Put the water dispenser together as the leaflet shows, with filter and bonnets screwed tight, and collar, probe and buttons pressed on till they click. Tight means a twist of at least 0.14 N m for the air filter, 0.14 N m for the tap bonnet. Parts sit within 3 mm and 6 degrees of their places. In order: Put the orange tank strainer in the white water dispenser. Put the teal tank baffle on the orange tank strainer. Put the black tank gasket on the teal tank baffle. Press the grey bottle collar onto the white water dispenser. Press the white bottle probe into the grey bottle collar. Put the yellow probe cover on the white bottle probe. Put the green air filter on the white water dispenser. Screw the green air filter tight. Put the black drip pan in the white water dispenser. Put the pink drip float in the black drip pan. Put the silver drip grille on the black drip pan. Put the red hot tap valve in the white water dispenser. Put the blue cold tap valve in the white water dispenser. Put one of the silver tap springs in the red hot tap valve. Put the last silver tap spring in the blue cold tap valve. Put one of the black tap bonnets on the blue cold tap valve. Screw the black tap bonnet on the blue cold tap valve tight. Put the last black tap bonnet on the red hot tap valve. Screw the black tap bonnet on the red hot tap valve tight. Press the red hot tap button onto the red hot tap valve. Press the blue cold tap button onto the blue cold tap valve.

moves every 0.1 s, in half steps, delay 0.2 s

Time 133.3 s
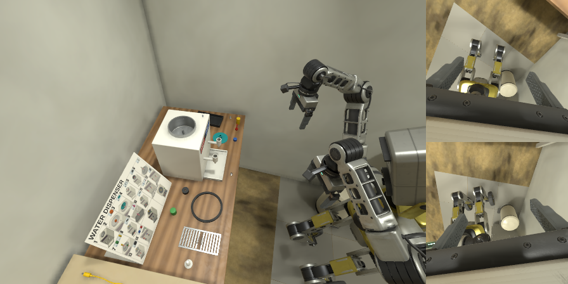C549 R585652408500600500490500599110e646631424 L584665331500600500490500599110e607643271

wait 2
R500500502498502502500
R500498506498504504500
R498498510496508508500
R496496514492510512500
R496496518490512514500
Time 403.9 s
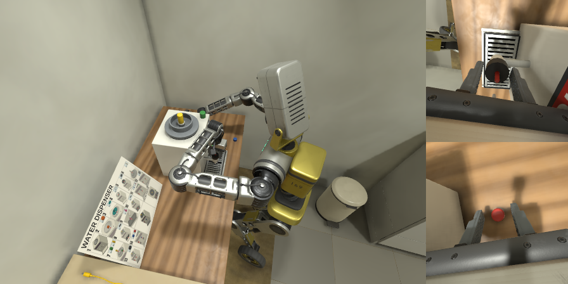C549 R452759491449585510520500598047e547683486 L499725413501600500403501525047e465674349

L500500500500538500500
L500500500500580500500
L500500500500596500500
L500500500500598500500
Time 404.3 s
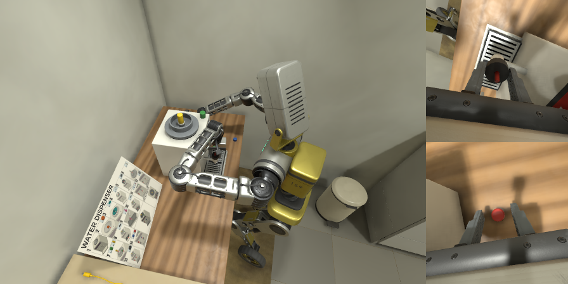C549 R452759491449585510520500598047e547683486 L499725413501600500401501513038e465673349

L500500500500598500500
L500500500502600498500
L500500500502600498500e500502498
L500500500500598500500
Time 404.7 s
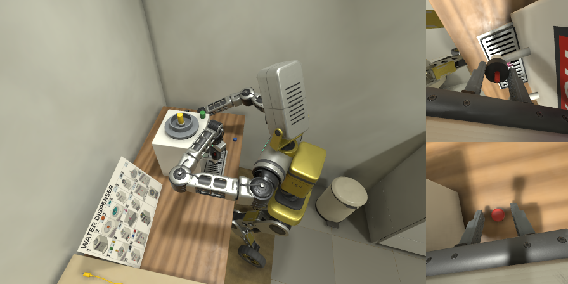C549 R452759491449585510520500598047e547683486 L499725413500600499436501577038e465675350

L500500500500598500500
L500500500502598500500
L500500500502598500500
L500500502500600500500
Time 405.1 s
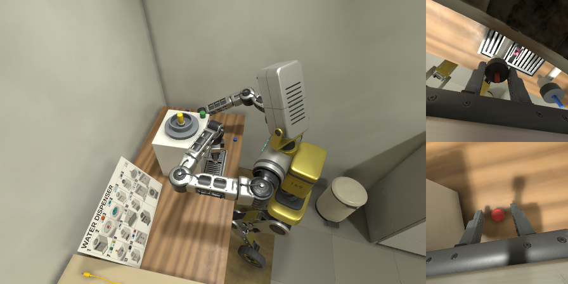C549 R452759491449585510520500598047e547683486 L499725413501600499506501600038e465676350

L500500502502600498500
L500500502502598498500
L500500502502598500500
L500500502502598498500
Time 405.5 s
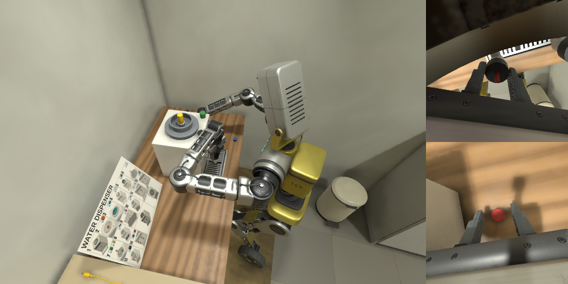C549 R452759491449585510520500598047e547683486 L499725413500600499573500568038e465677350

L500500502500600498500e500496498
L500500502502592498500
L500500502502556498500
L500500502500520498500
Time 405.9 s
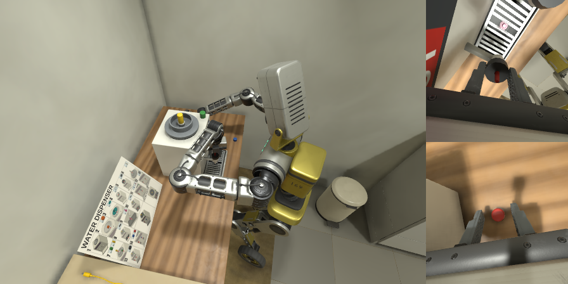C549 R452759491449585510520500598047e547683486 L499725413500600499600500499038e465677350

hold
hold
L500500502500498498514
L500500502500490498509
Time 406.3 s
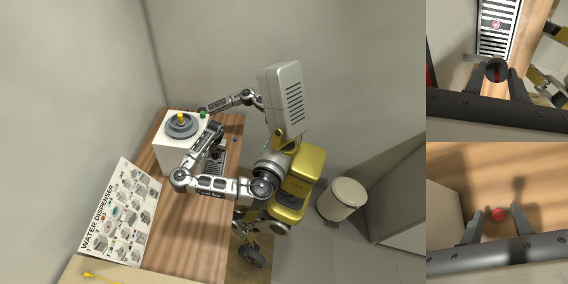C549 R452759491449585510520500598047e547683486 L499725413500600499597500474038e465677350

L500500500500456500500
L502500500500420500500
L500500500500404500500
L500500500500400500500
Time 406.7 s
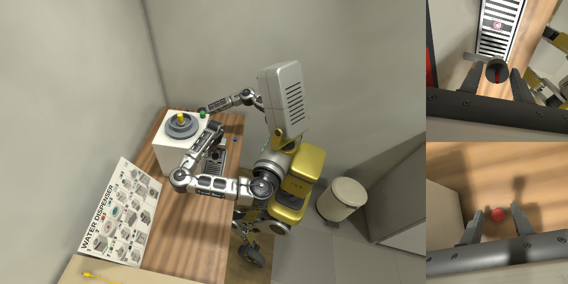C549 R452759491449585510520500598047e547683486 L499725413500600499599500488047e465677350

L500500498500400500500
L500500498500402500500
L500500500500402500500
L500500500498402500500
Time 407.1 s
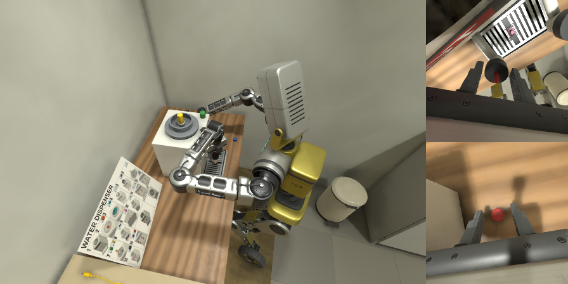C549 R452759491449585510520500598047e547683486 L499725413500600500581500559047e465677350

L500500500498402500500e500488500
L500500500500402500500
L500500500500402500500
L500500500500402500500
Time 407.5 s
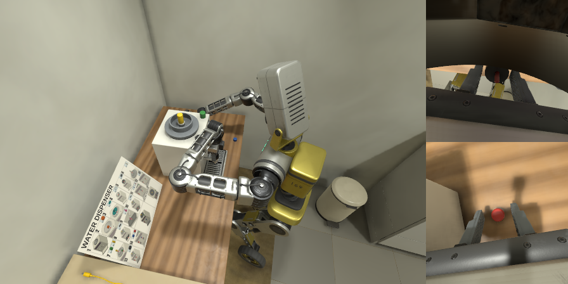C549 R452759491449585510520500598047e547683486 L499725413500600499519501598047e465676350

L500500500500402500500
L500500500500402500500
L500500500500402500500
L500500500500402500500
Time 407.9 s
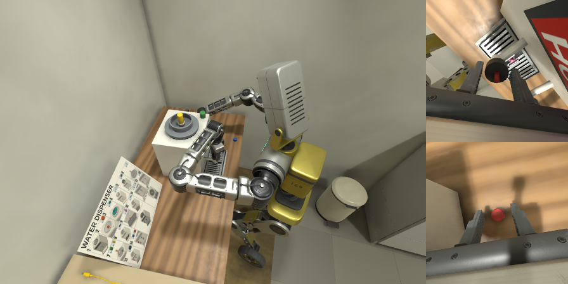C549 R452759491449585510520500598047e547683486 L499725413501600500446501584047e465675349

L500500500498402500500
L500500500498408500481
L500500500500444502500e500488498
L500500500500488500500
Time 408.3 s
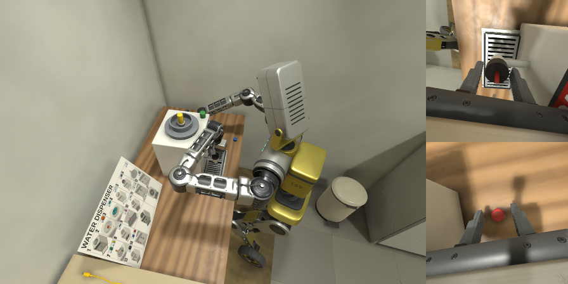C549 R452759491449585510520500598047e547683486 L499725413501600500403501525047e465674349

L500500500500540500500
L500500500500580500500
L500500500500596500500
L500500500502598500500
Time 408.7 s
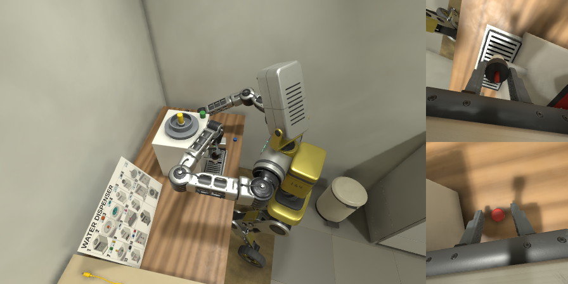C549 R452759491449585510520500598047e547683486 L499725413501600499401501514038e465673349

L500500500502598500500
L500500500500598500500
L500500500500600500500
L500500500502600500500
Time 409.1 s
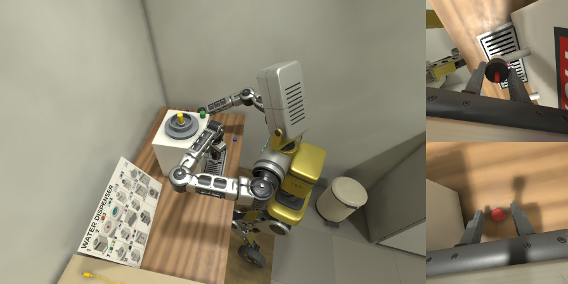C549 R452759491449585510520500598047e547683486 L499725413501600500436501577038e465675349

L500500500502598498500
L500500500500598498500
L500500500502598500500e500496498
L500500500502598500500
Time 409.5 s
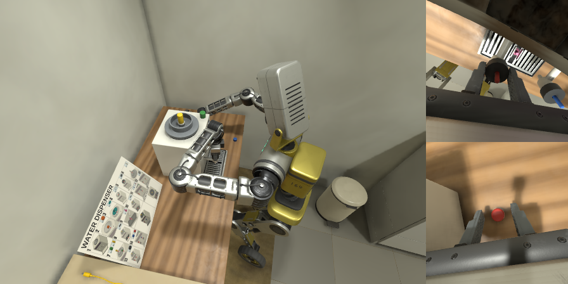C549 R452759491449585510520500598047e547683486 L499725413501600499507501600038e465676350

L500500500500600500500
L500500502500600498500
L500500502500598498500
L500500502502598498500
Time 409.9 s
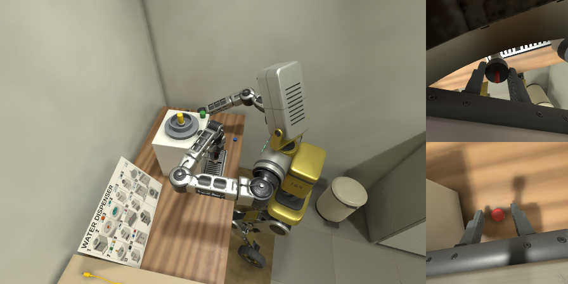C549 R452759491449585510520500598047e547683487 L499725413500600499573500568038e465676350

L500500500502598498500
L500500500502592498500
L500500502500558498500
hold
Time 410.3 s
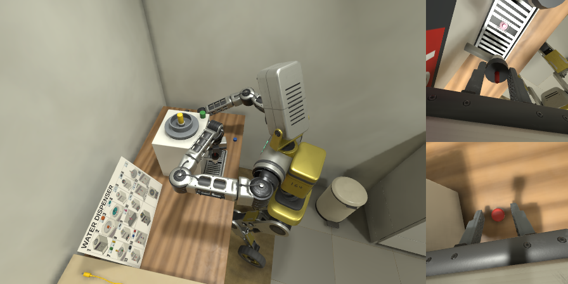C549 R452759491449585510520500598047e547683487 L499725413500600499600500500038e465678350

hold
hold
L500500500500498498515
L500500500500492498509
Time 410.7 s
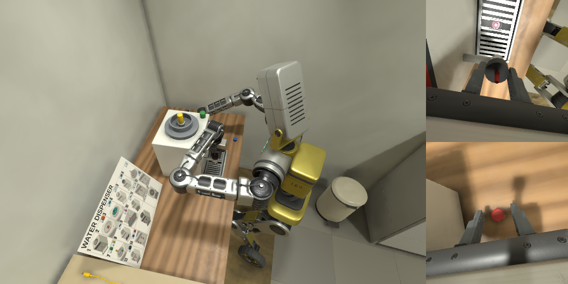C549 R452759491449585510520500598047e547683487 L499725413500600499597500474038e465678350

L500500500500458500500
L500500500500420500500
L500500500500404500500e500488498
L500500500500402500500
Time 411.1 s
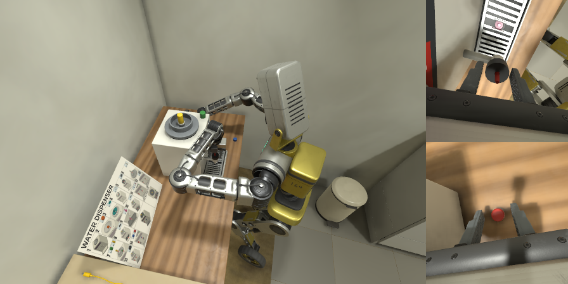C549 R452759491449585510520500598047e547683487 L499725413500600500600500496047e465678350

L500500500500404500500
L500500500500404500500
L500500500500402500500
L502500500500402500500
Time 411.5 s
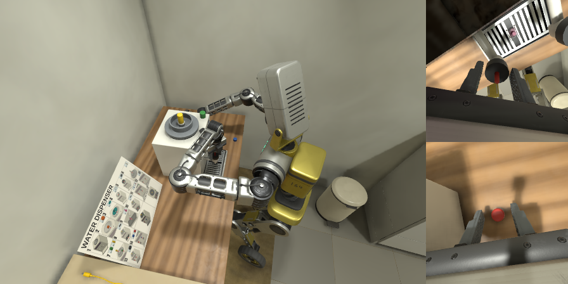C549 R452759491449585510520500598047e547683486 L499725413500600500576500565047e465676349

L500500500498404500500
L500500500498404500500
L500500500500402500500
L500500500500402500500
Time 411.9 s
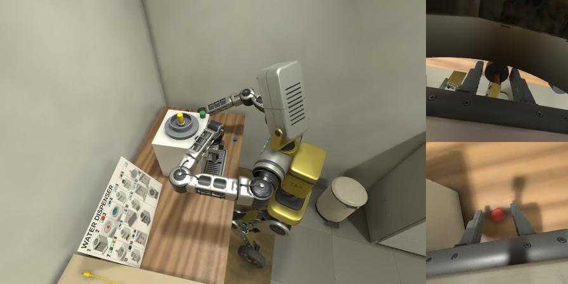C549 R452759491449585510520500598047e547683486 L499725413500600499512501599047e465676350

L500500500500404500500
L500500500500404500500
L500500500500402500500e500490498
L500500500500402500500
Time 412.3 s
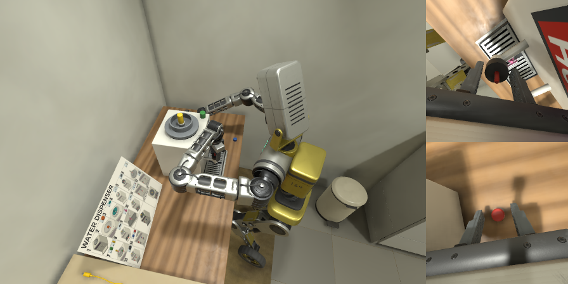C549 R452759491449585510520500598047e547683486 L499725413501600500441501581047e465676349

L500500500500404500500
L500500500498410500482
L500500500498444500500
L500500500500488502500
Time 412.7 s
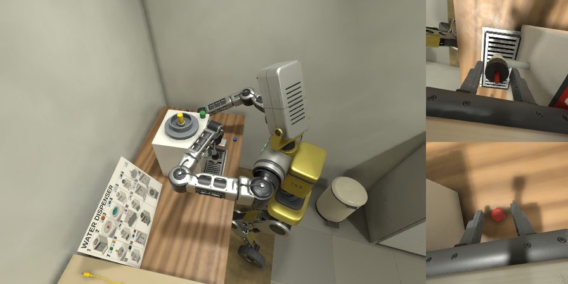C549 R452759491449585510520500598047e547683486 L499725413501600500402501521047e465674349

L500500500500540500500
L500500500500578500500
L500500500502594500500
L500500500502598500500
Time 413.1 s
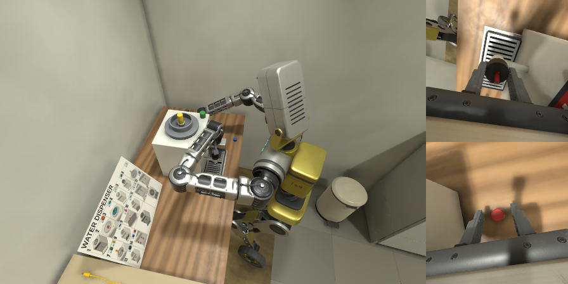C549 R452759491449585510520500598047e547683486 L499725413501600499403501526037e465674349

L500500500502598500500
L500500500500598500500
L500500500502598500500e500496498
L500500500502596498500
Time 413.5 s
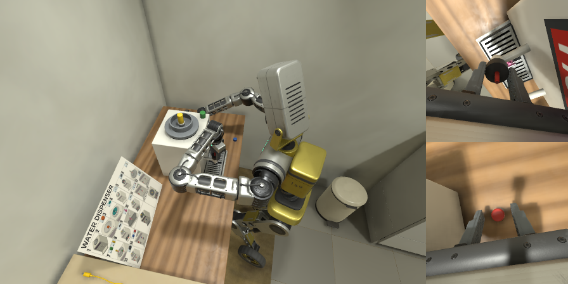C549 R452759491449585510520500598047e547683486 L499726413501600499446501584037e465676349

L500500500500596500500
L500500500502598500500
L500500500502598498500
L500500502502596500500
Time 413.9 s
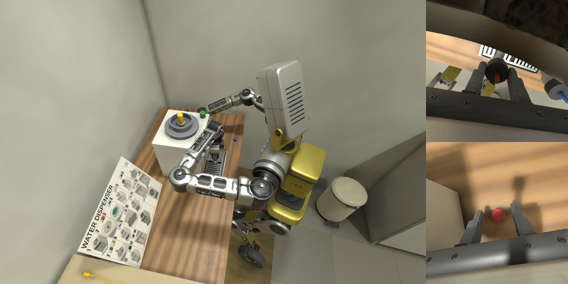C549 R452759491449585510520500598047e547683486 L499726413500600499518501598037e465676350

L500500502502596500500
L500500502502598498500
L500500500502598498500
L500500500502598498500
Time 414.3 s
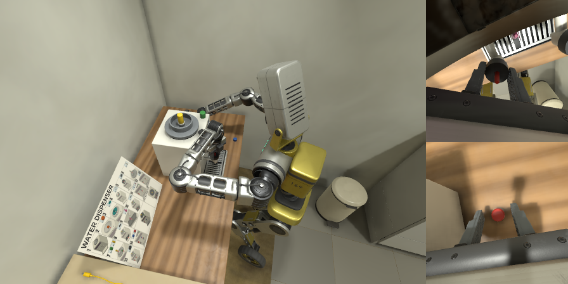C549 R452759491449585510520500598047e547683486 L499726413500600499579501561037e465677350

L500500500500600498500
L500500502500594500500
L500500500500560500500
hold
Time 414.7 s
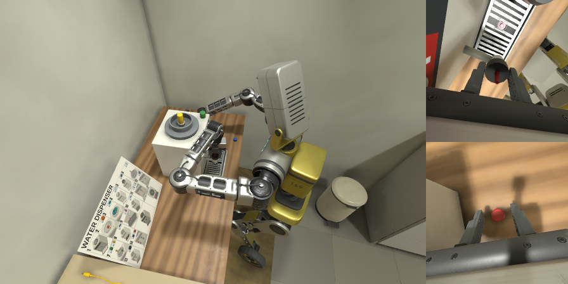C549 R452759491449585510520500598047e547683486 L499726413501600499600499493039e465678350

hold
L500500500
L500500500500502500515
L500500500500502500509
hold
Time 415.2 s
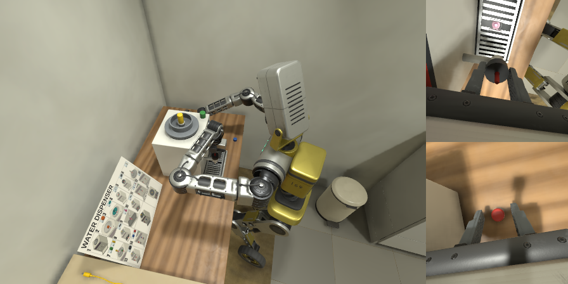C549 R452759491449585510520500598047e547683486 L499726413501600499597499476038e465678350

L500500500500502500500
hold
hold
R500516498 L500480500
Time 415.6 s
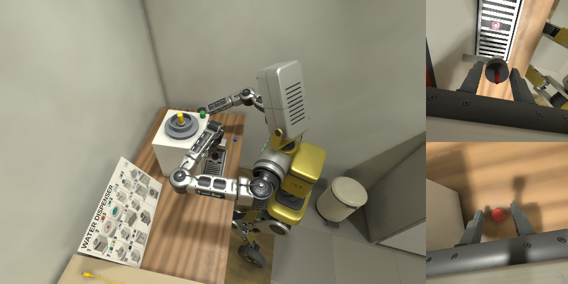C549 R452759491449585510520500598047e547683486 L499726413501600500597499475047e465678350

R500532496 L500462500
R500534496 L500472500
R500528498
R500516500
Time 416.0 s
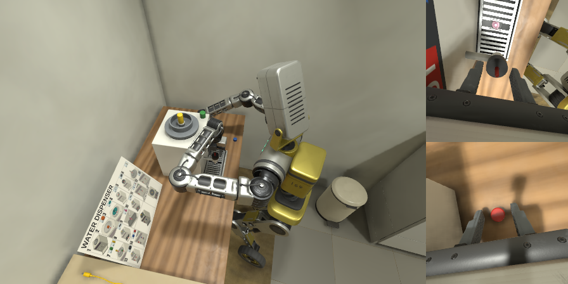C549 R452763490449585510520500598047e546685486 L499721413501600500597499475047e465676350

hold
hold
R500498500500500500460
R500500500500500500460
R500500500500500500460
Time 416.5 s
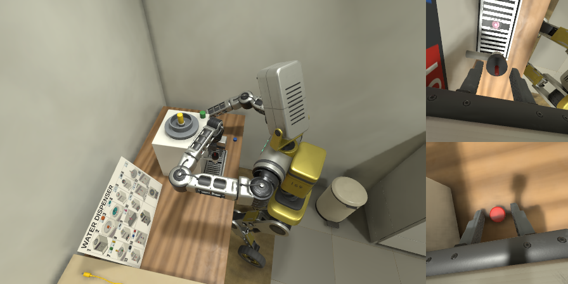C549 R452766490449585510520500598047e545687485 L499720413501600500597499475047e465676350

R500500500500500500490
R500500500500500500490
R500500500500500500490
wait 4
R500486502 L502488488502488500500
R504468504 L502472474504474500503e496478470
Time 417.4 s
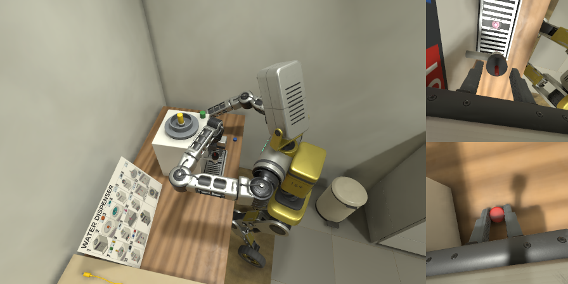C549 R452766490449585510520500598024e545687485 L499720413501600500597499475047e465676350

R528446514500500502500 L502458460506462500500
R554430522500500504500 L502450450506454500500
R572422518500500504500 L496446444506450502500
R578420506500500504500 L488446440506450502500
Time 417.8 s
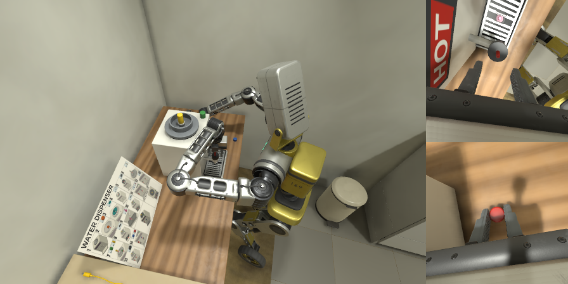C549 R458755493447584511520500598024e553679492 L499712405500600504600500502050e465670341

R582420490500500504500 L472450436506450500500
R582422476500498504500 L456456436506450500500
R578426464500496502500 L430476444504450502500
R576428452500492500500 L408500458502452502500
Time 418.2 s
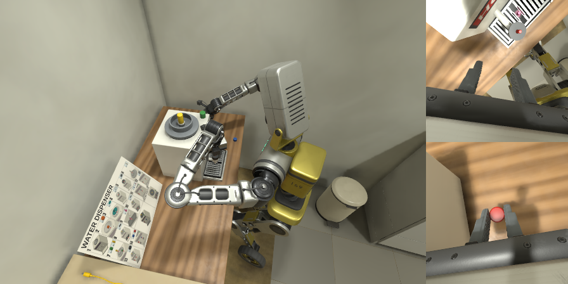C549 R474739493444582511520500598024e568669499 L495702393497600508594500535050e465667328

R572432442500488500500 L398524474500456500500
R568436432500486500500 L396538484500460500500e510516466
R564440424500484500500 L398546492498464500500e504520482
R558444414500480500500 L400550496496470500500e498522498
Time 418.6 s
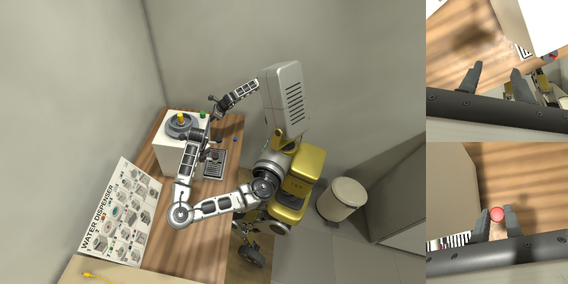C549 R490724481442581508513500599024e585662503 L475703385494599508575499566050e468669313

R550452404500476498500 L402554494496476498500e498518502
R540458398500474496500 L402556492496480496500e496518510
R530466390500470496500 L402554486496484494500
R518476384500466496500e456460482 L406550484496490494500
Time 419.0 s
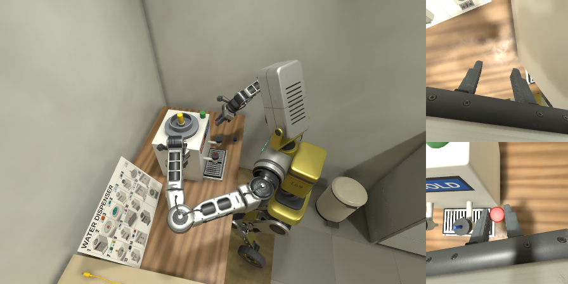C549 R502712462442582499498500600024e593657503 L453714383495600504559500581050e469673310

R504488380500464496500e434458476 L424542482496494496500
R492498380500462496500e416466470 L444530484496498496500
R480508382500460496500e402478464 L470518492
R468516390500460496500e398490458 L490506498
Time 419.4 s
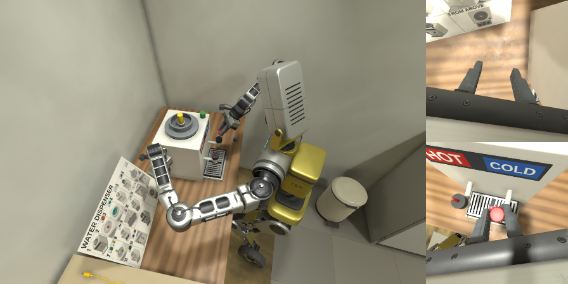C549 R505708437447583485473499596024e584649498 L435724378499600501552499586050e468677313

R466520412500466496500e414502460
R472518438500474498500
R484510468500486500500
R494502490
